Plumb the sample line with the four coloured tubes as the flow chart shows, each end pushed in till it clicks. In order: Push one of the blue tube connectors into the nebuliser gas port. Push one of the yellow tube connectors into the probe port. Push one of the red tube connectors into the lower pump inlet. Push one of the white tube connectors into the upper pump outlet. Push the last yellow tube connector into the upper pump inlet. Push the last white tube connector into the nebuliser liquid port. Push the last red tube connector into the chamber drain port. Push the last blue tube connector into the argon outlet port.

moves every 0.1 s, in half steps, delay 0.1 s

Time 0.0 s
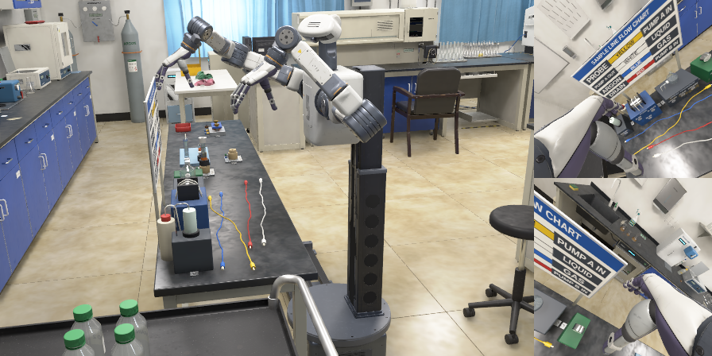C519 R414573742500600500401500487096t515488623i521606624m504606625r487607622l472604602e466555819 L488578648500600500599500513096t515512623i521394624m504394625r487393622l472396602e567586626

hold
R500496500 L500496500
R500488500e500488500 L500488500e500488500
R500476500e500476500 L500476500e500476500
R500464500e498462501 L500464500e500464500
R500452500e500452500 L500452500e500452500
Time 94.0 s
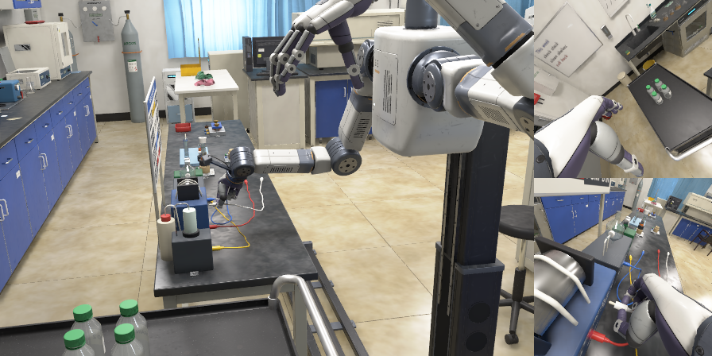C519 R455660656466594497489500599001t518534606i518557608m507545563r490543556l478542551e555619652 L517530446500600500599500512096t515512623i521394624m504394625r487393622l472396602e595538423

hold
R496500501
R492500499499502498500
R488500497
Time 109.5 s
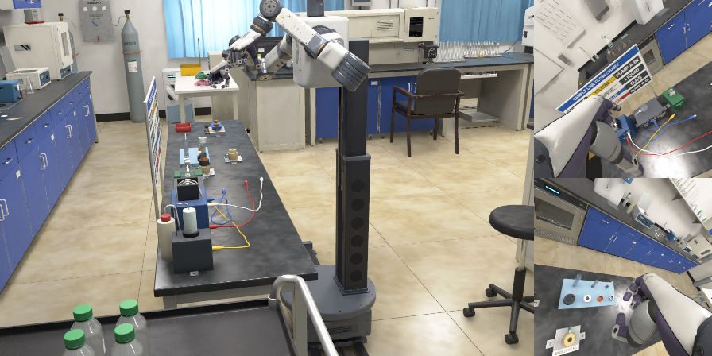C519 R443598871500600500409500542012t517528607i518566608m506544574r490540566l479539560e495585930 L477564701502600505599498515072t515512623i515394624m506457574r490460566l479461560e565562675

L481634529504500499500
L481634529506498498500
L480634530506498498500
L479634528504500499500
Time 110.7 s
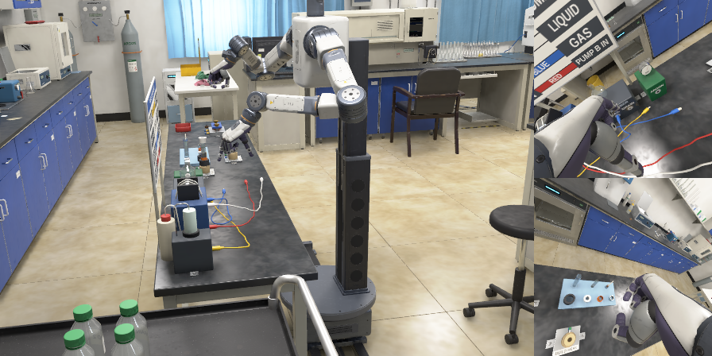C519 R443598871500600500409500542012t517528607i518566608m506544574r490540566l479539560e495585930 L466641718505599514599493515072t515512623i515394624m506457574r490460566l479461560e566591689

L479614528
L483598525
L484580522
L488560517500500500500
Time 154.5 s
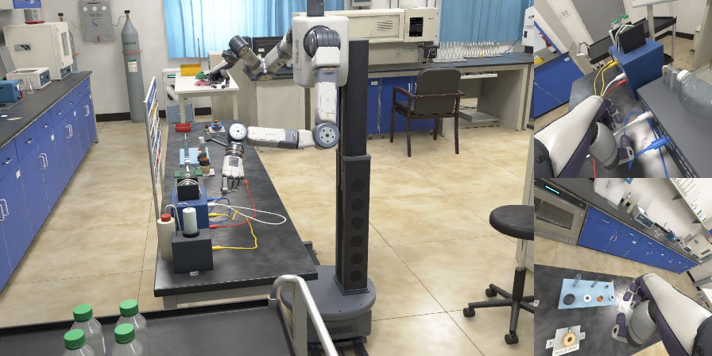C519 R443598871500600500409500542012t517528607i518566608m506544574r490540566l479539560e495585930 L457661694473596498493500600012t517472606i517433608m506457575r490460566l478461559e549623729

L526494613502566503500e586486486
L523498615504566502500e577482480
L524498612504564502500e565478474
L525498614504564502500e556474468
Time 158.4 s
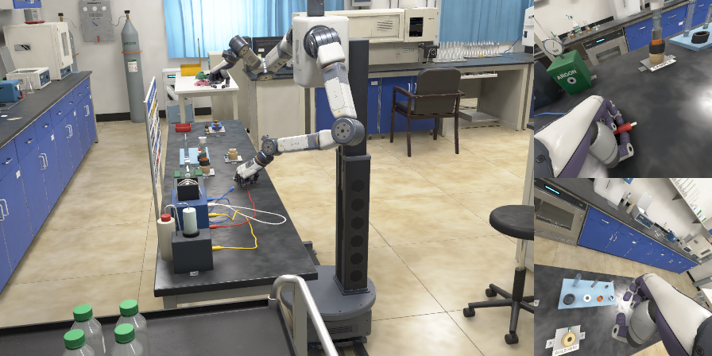C519 R443598871500600500409500542012t517528607i518566608m506544574r490540566l479539560e495585930 L473682774495594535599501513004t518467606i518441608m506457574r490460566l478461559e569616719

Lt499499500i500501500
Lt500496498i501504497m500500499r500500499
Lt501491495i502509494m500500497r500500497l501500497
Lt501488494i502512493
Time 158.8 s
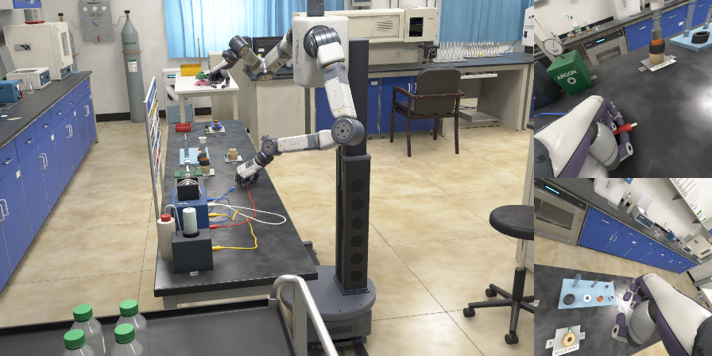C519 R443598871500600500409500542012t517528607i518566608m506544574r490540566l479539560e495585930 L473683774495594535599501513002t518466606i519443607m506457574r490460566l478461559e569617719

Lm500500497r500500497
Lt501488494i502512494m500500497r500500497l501499498
L499492496m500500497l501499498
L496478488t501488494m500500497r500500497l500500498
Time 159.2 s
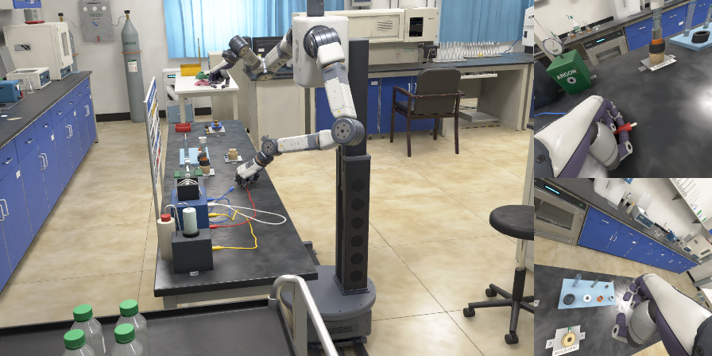C519 R443598871500600500409500542012t517528607i518566608m506544574r490540566l479539560e495585930 L473683774495594535599501513000t518465605i520444607m506457570r490460562l479460556e569617719

L492460476502488499500t501489495i498511494m500500497l500500498
L488444464500468500500t502493497i497506497m500500497r500499497l500500498
L489444451500448500500t503495498i496505498m500500497l500499498
L489454438500436500500t503494497i496506497m500500497r500499498l500499498e546518568
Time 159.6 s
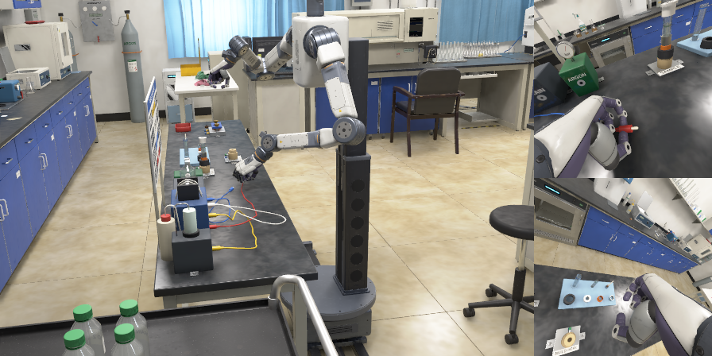C519 R443598871500600500409500542012t517528607i518566608m506544574r490540566l479539560e495585930 L471676770492593535598500521000t516465606i523445607m506457566r490460559l479460553e571616719

L486472428500432500500t502492496i499507496m500499498r500499498
L482486422500432500500t501491494i501508495l500499499
L480498420500432500500t502489494i502509495m500499499r499499499
L479504418499432498500t501488493i502511494r499498499e488524578
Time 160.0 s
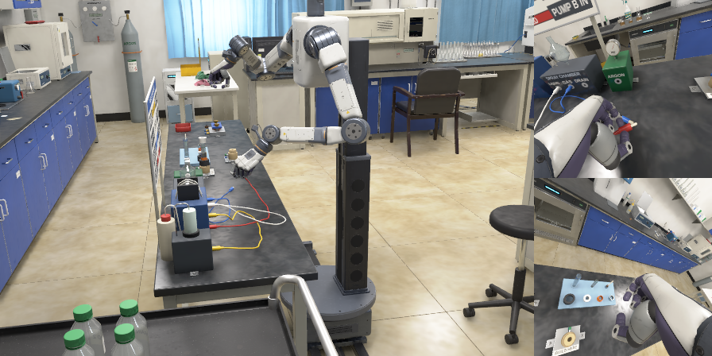C519 R443598871500600500409500542012t517528607i518566608m506544574r490540566l479539560e495585930 L467670755477593528577500563001t518466606i519444607m506456563r490459556l478458551e578620736

L480506420499432498500t502487493i503512493e471520551
L479504421497432500500e456516521
L478504420498432501500e446514505
L479504421500432500500e439514498
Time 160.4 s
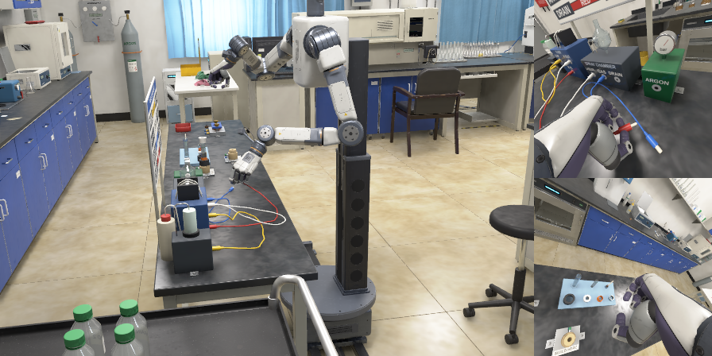C519 R443598871500600500409500542012t517528607i518566608m506544574r490540566l479539560e495585930 L464670741469593517548500588001t519466606i519444607m506455563r490457556l478458551e574623742

L479504421500434500500e431512491
L477504422499434498500t501488494i502510494e423508487
L478502427499442498500t501487493i502511493e428504486
L481502434499456498500e441500481
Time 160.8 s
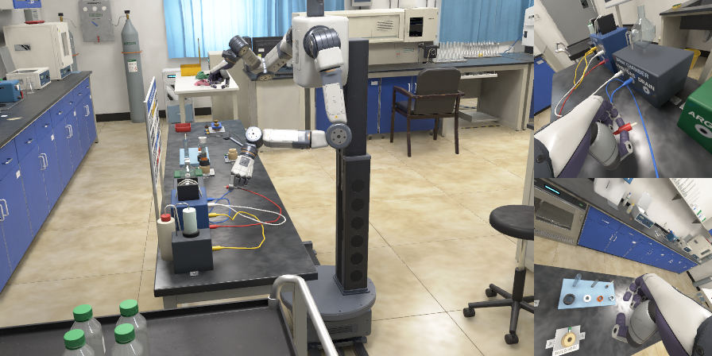C519 R443598871500600500409500542012t517528607i518566608m506544574r490540566l479539560e495585930 L459671724464593500501500600001t519466606i519444607m506455563r490457556l478458551e558625741

L485502454500476500500t501489494i500510494e463498480
L488502474500490500500t502493496i495506496e476498485
L490500490t503495497i497505497
L492498499i501505498
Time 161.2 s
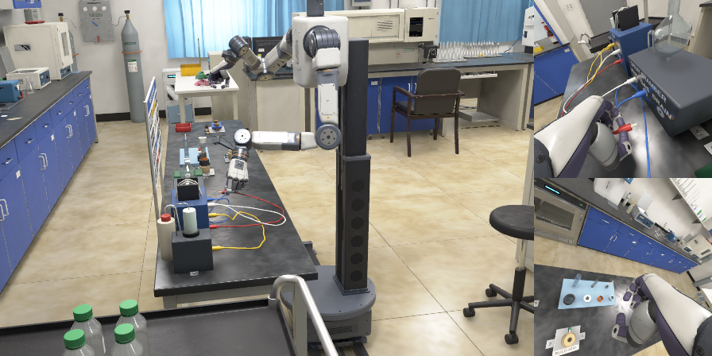C519 R443598871500600500409500542012t517528607i518566608m506544574r490540566l479539560e495585930 L456672716465593495485500599001t518466606i519444607m506455563r490457556l478458551e553625738

L493500500
hold
L497500500
hold
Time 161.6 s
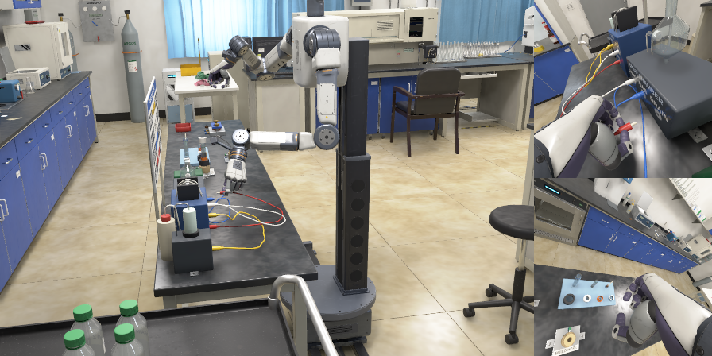C519 R443598871500600500409500542012t517528607i518566608m506544574r490540566l479539560e495585930 L455672716465594495485500599001t519466606i518443608m506455563r490457556l478458551e551625738

hold
hold
L483500498499504498500
L469498495500510497500
L458498494500510497500
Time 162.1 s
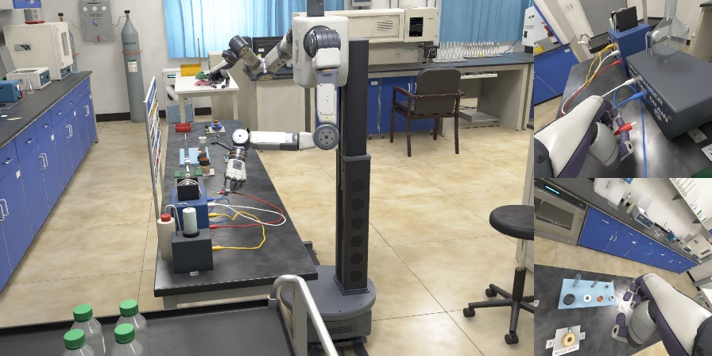C519 R443598871500600500409500542012t517528607i518566608m506544574r490540566l479539560e495585930 L453671716465594495486500599001t519466606i518443608m506455563r490457556l478458551e549625737

L464498495500508497500
L475498496
L487500500
L497500500
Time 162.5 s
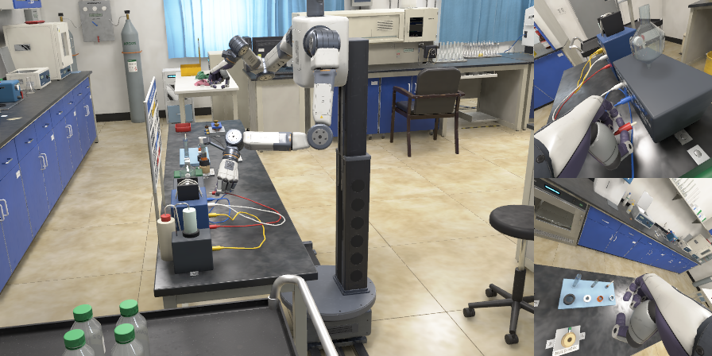C519 R443598871500600500409500542012t517528607i518566608m506544574r490540566l479539560e495585930 L448671715467594497491500600001t519466606i518443608m506455563r490457556l478458551e545625737

hold
hold
hold
L492500499
L486500498t499495498i501506497
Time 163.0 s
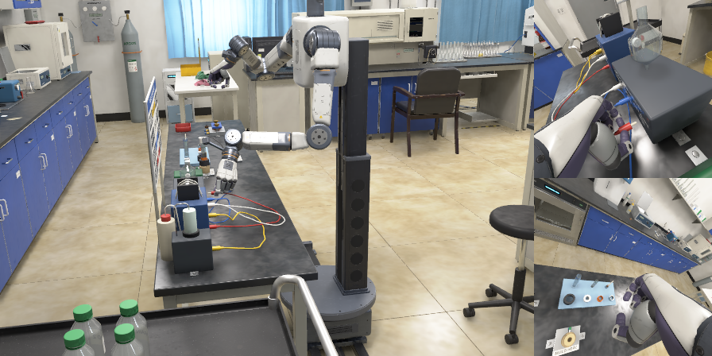C519 R443598871500600500409500542012t517528607i518566608m506544574r490540566l479539560e495585930 L447671715466594497491500600001t519466606i518443608m506455563r490457556l478458551e545625737

L483500498
L486500498
L489500498
L492500499500498500500
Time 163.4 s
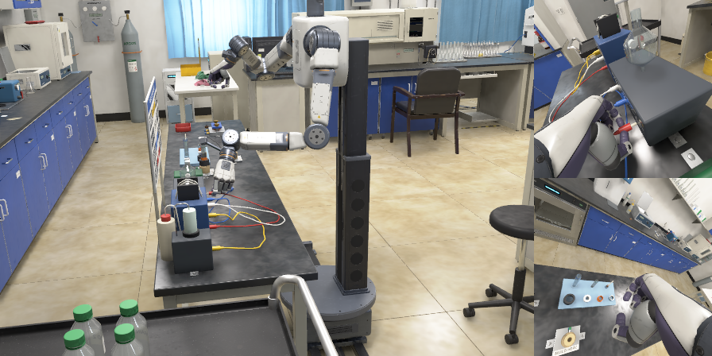C519 R443598871500600500409500542012t517528607i518566608m506544574r490540566l479539560e495585930 L445671714466594497491500600001t518466606i518443608m506455563r490457556l478458551e542624737

L492500499
L490498500501498502500t501493497i501507496
L490498500501498502500t502492496i502509495
Lt503491495i502510494
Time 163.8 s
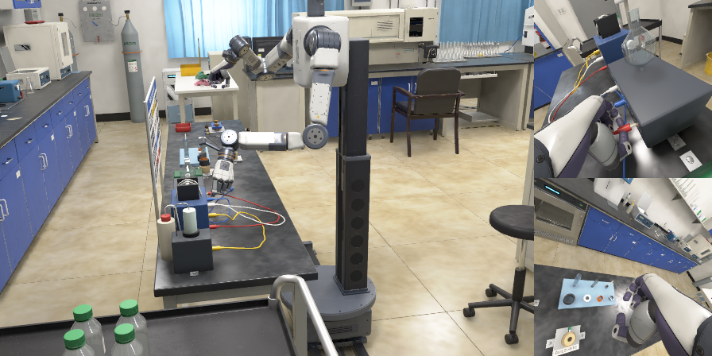C519 R443598871500600500409500542012t517528607i518566608m506544574r490540566l479539560e495585930 L444671714467594496490500599001t517466606i518443608m506455563r490457556l478458551e541624737

Lt503489495i502511494
Lt503488494i502512493
Li503512493
L496500501
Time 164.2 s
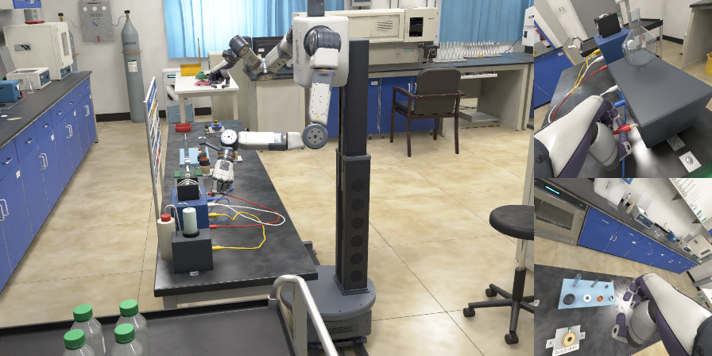C519 R443598871500600500409500542012t517528607i518566608m506544574r490540566l479539560e495585930 L444671714466594497489500599001t517465606i520444608m506455563r490457556l478458551e541624738

L502500503500504500500t504488493
L510500503
L512500503
L511502502t502492496i502508495
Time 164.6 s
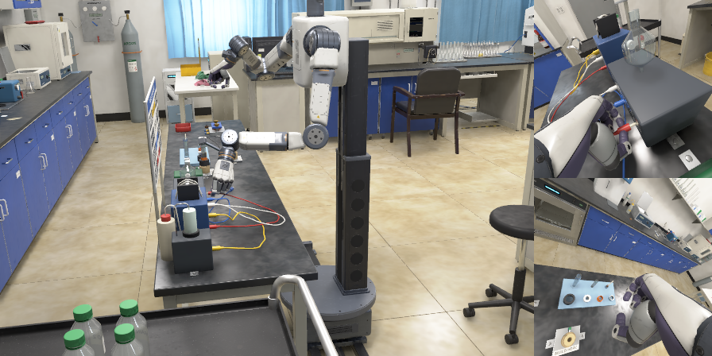C519 R443598871500600500409500542012t517528607i518566608m506544574r490540566l479539560e495585930 L444671714466594497491500600001t518465606i519444608m506455563r490457556l478458551e542624737

L508502501t502496498i501505497
hold
L503500500
hold
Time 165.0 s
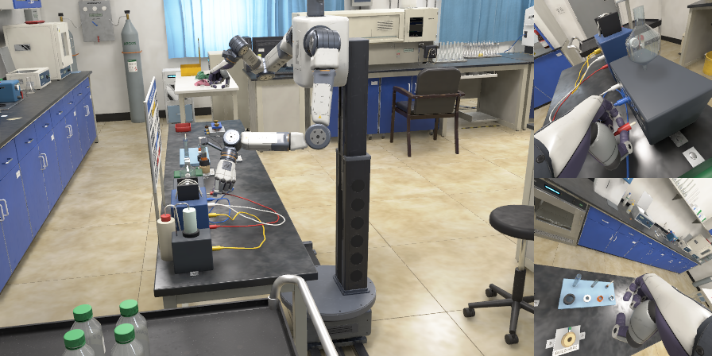C519 R443598871500600500409500542012t517528607i518566608m506544574r490540566l479539560e495585930 L446672715466594497491500600001t519465606i519443608m506455563r490457556l478458551e543625737

hold
hold
L494498499499504496500e492496489
L490498497500508490500
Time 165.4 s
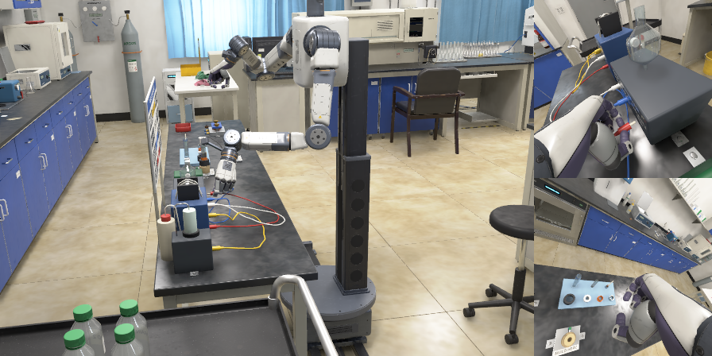C519 R443598871500600500409500542012t517528607i518566608m506544574r490540566l479539560e495585930 L446672715466594497491500600001t519466606i518443608m506455563r490457556l478458551e544625737

L486498495
L488502497
L490502500
L491500502500498500500
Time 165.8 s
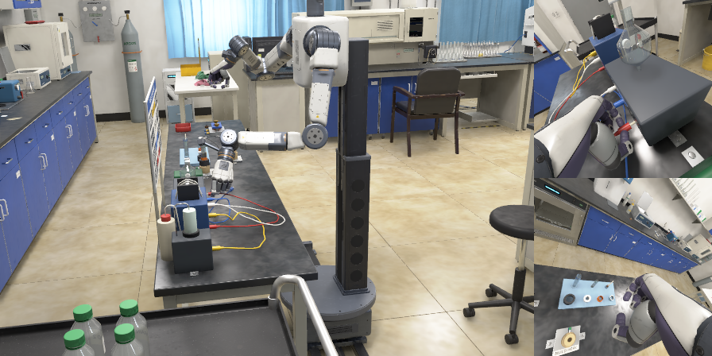C519 R443598871500600500409500542012t517528607i518566608m506544574r490540566l479539560e495585930 L444672714470595498494500600001t519466606i519443608m506455563r490457556l478458551e541624735

L493498500500494500500
L492498499500492500500t500495498i501507497
L492500499500492500500t500493497i502508496
Lt501492497i502509495
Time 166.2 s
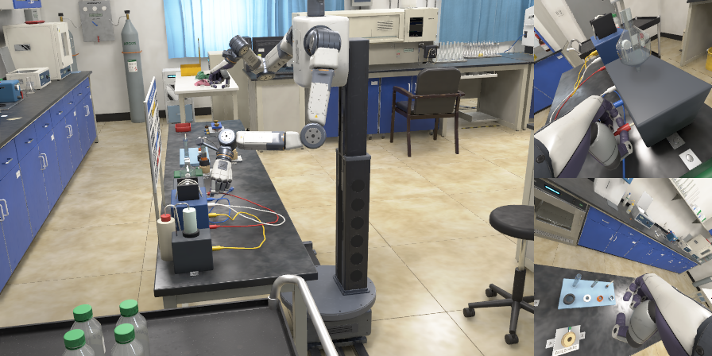C519 R443598871500600500409500542012t517528607i518566608m506544574r490540566l479539560e495585930 L443671714471596497491500600001t518465606i519443608m506455563r490457556l478458551e539624737

Lt502490496i502510494
Lt502489495i502512493
Lt502488494i502513492
Lt503480488i504519486m500500501r500500501
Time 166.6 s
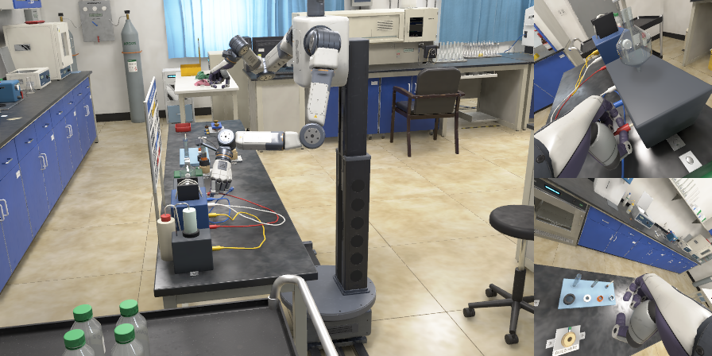C519 R443598871500600500409500542012t517528607i518566608m506544574r490540566l479539560e495585930 L443671714471596497489500599001t518465606i519444608m506455563r490457556l478458551e538624737

L493498500500496500500t505473481i507525479
L490498500501490502500i506526478
L488498501500486500500t505472480i507527477e477496502
L484498499500482500500m500500499r500500499e468492494
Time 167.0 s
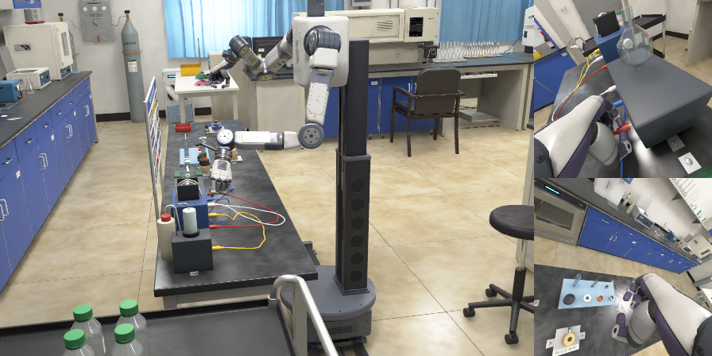C519 R443598871500600500409500542012t517528607i518566608m506544574r490540566l479539560e495585930 L443672714471596496485500599000t518464605i518443608m506455564r490457557l478458551e536624738

L482498496500476500500e459488488
L476498495500472503500e451484491
L475498493498470501500e446484498
L468496491498468501500
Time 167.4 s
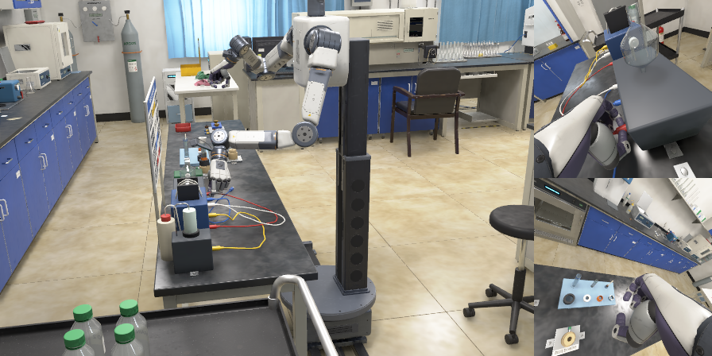C519 R443598871500600500409500542012t517528607i518566608m506544574r490540566l479539560e495585930 L442672714472595491471500596000t516463605i518443608m506455563r490457556l478458551e531622737

L462496493500464500500
L461494494501468502500
L465494496501480502500
Lt511475481
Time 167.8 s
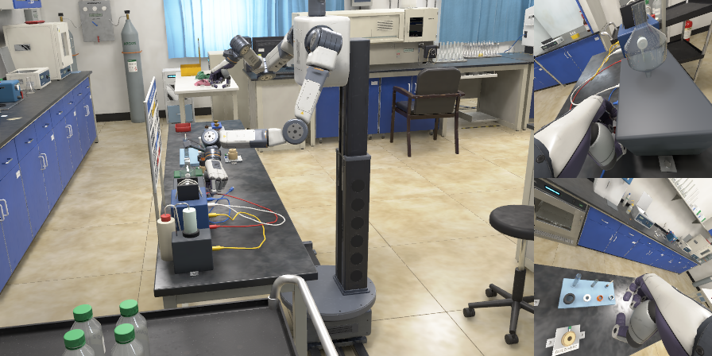C519 R444598871500600500409500542012t517528607i518566608m506544574r490540566l479539560e495585930 L440672714475596486452500587000t510462604i518443608m506455563r490457556l478458551e522620740

hold
hold
L482496499498512501500
L489496498498524501500
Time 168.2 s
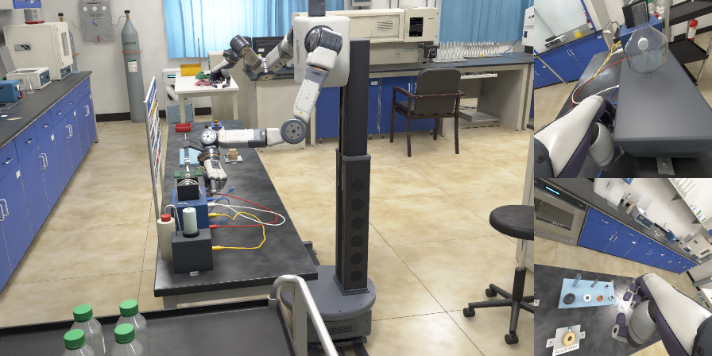C519 R444598871500600500409500542012t517528607i518566608m506544574r490540566l479539560e495585930 L439672713474596485451500587000t508461604i518443608m506455563r490457556l478458551e521620741

L494496499500530500500
L500498500501530502500
L500498500500520500500
L498498501500510500500
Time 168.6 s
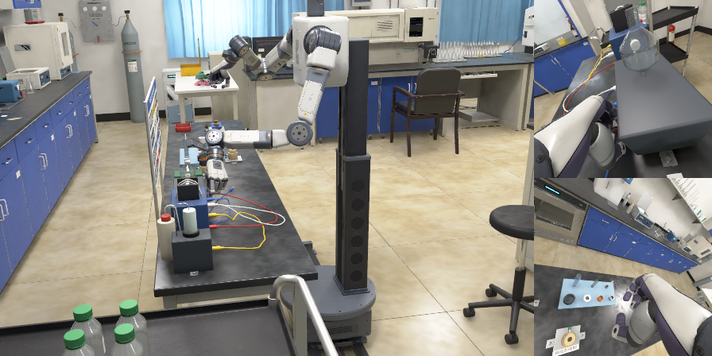C519 R443598871500600500409500542012t517528607i518566608m506544574r490540566l479539560e495585930 L440672713471595490467500595000t510462605i519443608m506455563r490457556l478458551e528621737

hold
hold
Lt506486491i504516490
Lt499500500i500501500
L496498501t500502500i500498500
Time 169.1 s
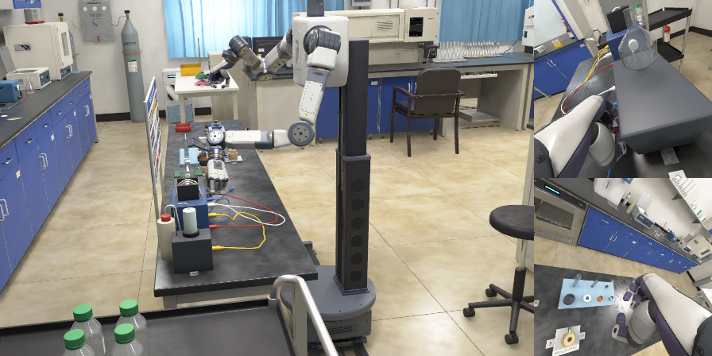C519 R443598871500600500409500542012t517528607i518566608m506544574r490540566l479539560e495585930 L440671713472595490468500595000t510463605i518443608m506455563r490457556l478458551e528621737

Lt501504500i500496500
L497500500t503508501i500493499m500501503r500501502l500501501
Lt506508502i499494499m500501506r500503503l501503503
Lt505504501i499497499m500500507r500502506l500501504
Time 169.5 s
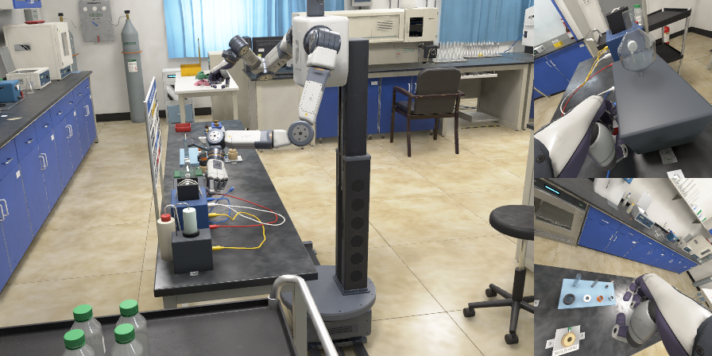C519 R443598871500600500409500542012t517528607i518566608m506544574r490540566l479539560e495585930 L439671714472595490468500595005t511467605i518438608m506456563r490458556l478458551e528621737

Lt504500500m500500506r500501504l500501503
Lt502499500i500501500m500500505l500499504
Lm500500504r500500502l501501504
L511500502500500503500r500500502l501501504
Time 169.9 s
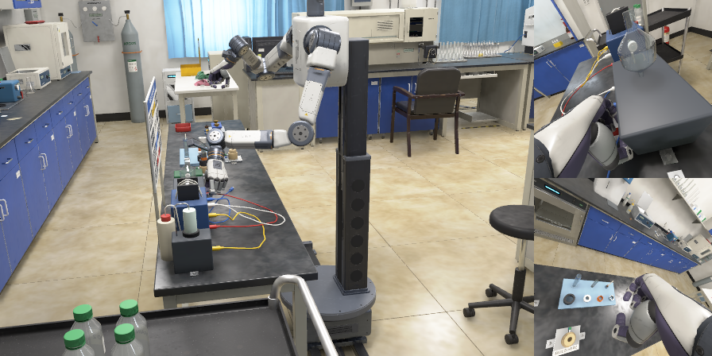C519 R443598871500600500409500542012t517528607i518566608m506544574r490540566l479539560e495585930 L440671713472595490468500595010t516471606i518435607m506457572r490460562l478460556e528621737

L535502507497498510500t501499500r500500502
L546504508497496512500r500500502
L538504507t501500500r500500502e541508495
L517500502
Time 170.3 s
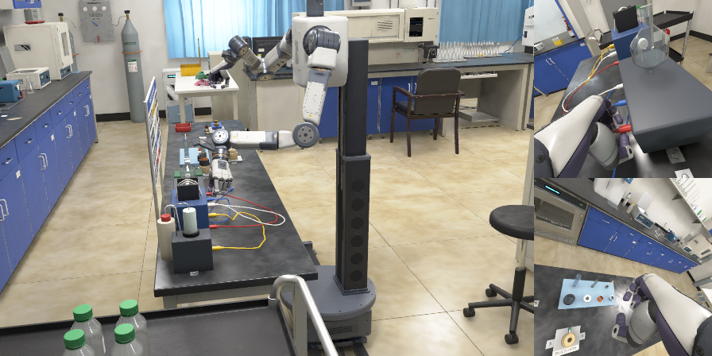C519 R443598871500600500409500542012t517528607i518566608m506544574r490540566l479539560e495585930 L445672714467594489467500594009t517470606i518436607m506456574r490460565l479461560e536623737

Lr500500501
L500502500
hold
hold
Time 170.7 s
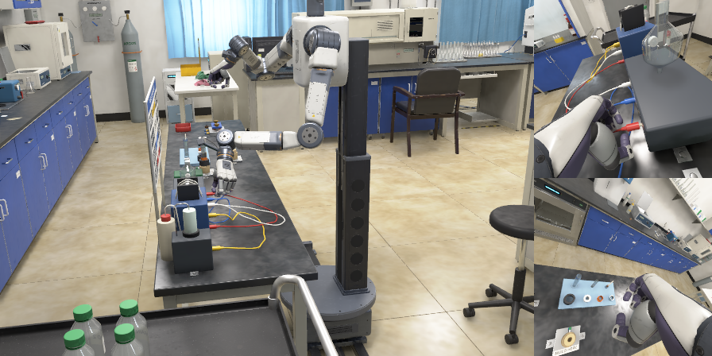C519 R443598871500600500409500542012t517528607i518566608m506544574r490540566l479539560e495585930 L446672715466593488467500594010t518471606i518436607m506456574r490460566l479461560e537623736

hold
Lt500495500i501505500
hold
Li501505500
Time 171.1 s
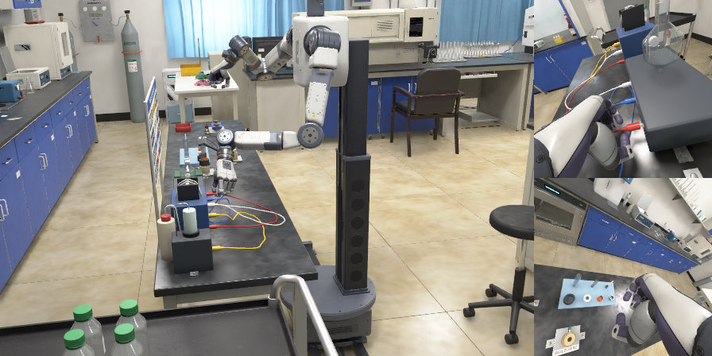C519 R443598871500600500409500542012t517528607i518566608m506544574r490540566l479539560e495585930 L446672715466593488467500594006t518468606i518438608m506456574r490460566l479461560e537623736

Li500505500
Lt500499500i500505500
Lt500498500i500505500
Lt500497500i501505500
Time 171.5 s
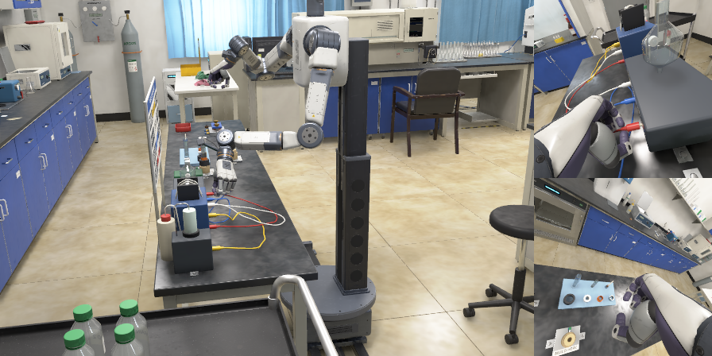C519 R443598871500600500409500542012t517528607i518566608m506544574r490540566l479539560e495585930 L446672715466593488467500594001t518465606i519443608m506456574r490460566l479461560e537623736

Lt500497500i501504500
Lt500501500i500501500
Lt501494496i501507496m500500499r500500499l500500499
Lt501487492i502513491m500500497r500500497l501500497
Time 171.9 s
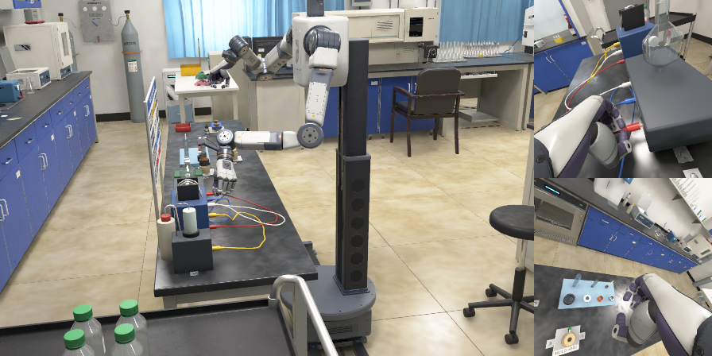C519 R443598871500600500409500542012t517528607i518566608m506544574r490540566l479539560e495585930 L447672715466593488467500594000t518464607i519446609m506456574r490460566l479461560e537623736

Lt502482489i504516488
L497500500500498500500m500500497r500500497l501499497
L492500499500494500500t503484491i503514491m500500497r500500497l501500497
L487498500500490500500t502489494i502510494m500500497l500500498
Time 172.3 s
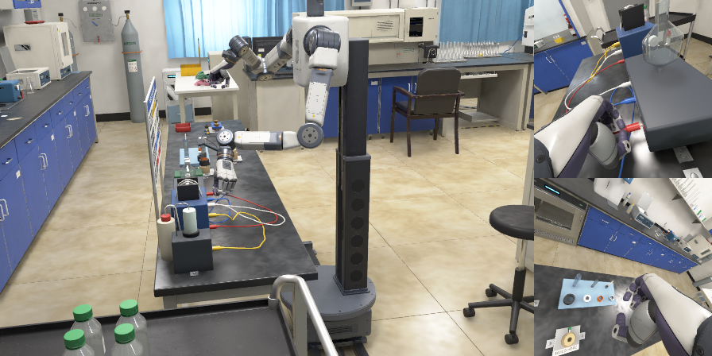C519 R443598871500600500409500542012t517528607i518566608m506544574r490540566l479539560e495585930 L446672715466594488466500594000t517463606i519448607m506456571r490460563l479461557e537623736

L482496499500488500500t502488494m500500497r500500497l500500498
L476494498498486501500t503487492i502512492m500500497l500500498
L472494496498484501500t504485491i503514491m500500497r500499497l500499498
L465494496498482501500t505484490i503515490m500500497l500499498
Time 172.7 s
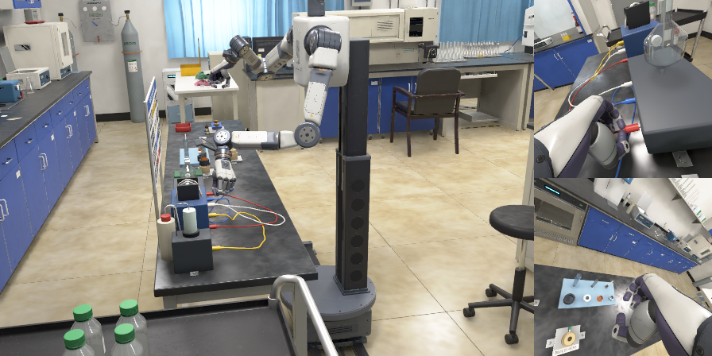C519 R444598871500600500409500542012t517528607i518566608m506544574r490540566l479539560e495585930 L446672714468594486459500591000t515463606i520448608m507456567r490460559l479461554e533623738

L460492497500480503500t505483489i503516489
L460492500500484503500m500499498r500499499l500499499
hold
hold
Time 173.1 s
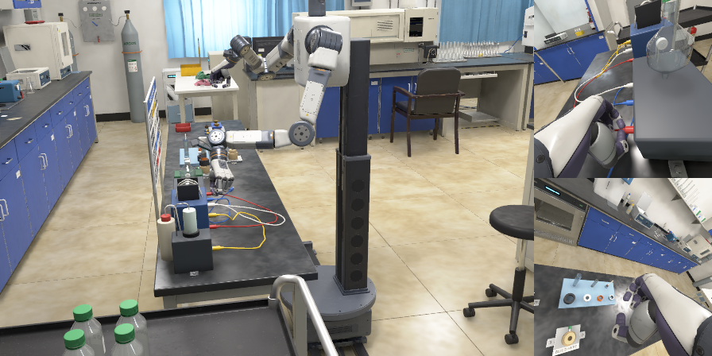C519 R444598871500600500409500542012t517528607i518566608m506544574r490540566l479539560e495585930 L445671714470594482448500586000t513461606i519447607m507456564r490459557l478459552e527622741

Lr499499499l500499499
hold
L472496499
L479498498500512503500
